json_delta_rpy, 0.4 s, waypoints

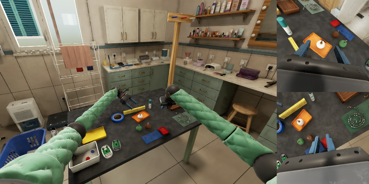R 904 216 210, 39 27 -88, 57 -82 0, 22. L 928 504 127, 9 -82 -57, -99 -12 0, 80. Camera 148 48 723, 79 41 -46, 46 -89 0

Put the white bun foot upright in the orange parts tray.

{"done": true}
